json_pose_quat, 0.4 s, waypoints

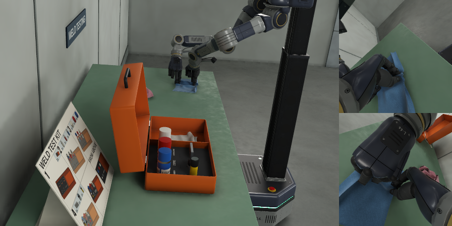R 523 4 17, 1 0 -100, 0 100 0, 0, tips 17 37 125, 26 49 125, 7 48 125, -10 40 60, -21 40 54. L 426 1 16, 0 0 -100, -1 100 0, 0, tips 14 -37 125, 22 -51 126, 5 -51 126, -10 -40 60, -21 -39 54. Base. Camera 617 2332 837, -3 -92 -40, -100 0 7
{"right": {"position": [0.523, 0.004, 0.017], "rotation": [0.004, 0.000, 1.000, -0.002], "gripper": 0.000, "thumb": [0.017, 0.037, 0.125], "index": [0.026, 0.049, 0.125], "middle": [0.007, 0.048, 0.125], "ring": [-0.010, 0.040, 0.060], "little": [-0.021, 0.040, 0.054]}, "left": {"position": [0.426, 0.001, 0.016], "rotation": [0.002, -0.003, 1.000, 0.001], "gripper": 0.000, "thumb": [0.014, -0.037, 0.125], "index": [0.022, -0.051, 0.126], "middle": [0.005, -0.051, 0.126], "ring": [-0.010, -0.040, 0.060], "little": [-0.021, -0.039, 0.054]}, "base": [0.000, 0.000, 0.000]}

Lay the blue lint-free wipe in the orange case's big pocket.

{"right": {"position": [0.522, 0.003, 0.016], "rotation": [0.002, -0.001, 1.000, -0.003], "thumb": [0.019, 0.066, 0.112], "index": [0.020, 0.035, 0.119], "middle": [0.004, 0.036, 0.118], "ring": [-0.010, 0.042, 0.056], "little": [-0.021, 0.041, 0.052]}, "left": {"position": [0.425, 0.002, 0.016], "rotation": [0.000, -0.003, 1.000, 0.003], "thumb": [0.019, -0.066, 0.112], "index": [0.020, -0.037, 0.119], "middle": [0.005, -0.036, 0.118], "ring": [-0.010, -0.041, 0.057], "little": [-0.021, -0.040, 0.052]}}
